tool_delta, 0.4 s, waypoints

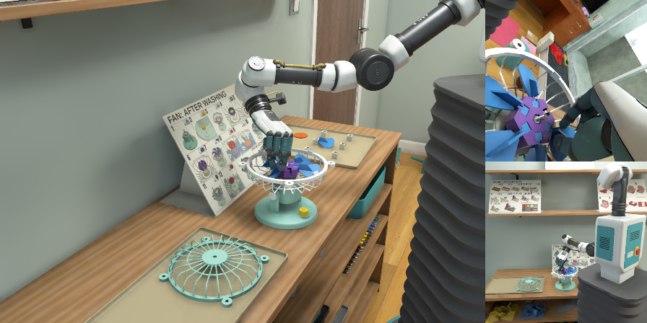R 75 468 1021, -8 95 -30, 64 -18 -74, 2, tips 15 35 124, 16 59 126, 6 44 70, -10 40 61, -22 40 56. Base. Camera 627, -1 41 91, 100 2 0

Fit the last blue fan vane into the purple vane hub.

R498500482500500500501t500501500i500499500m500500503r500500503l500500502 B500499500
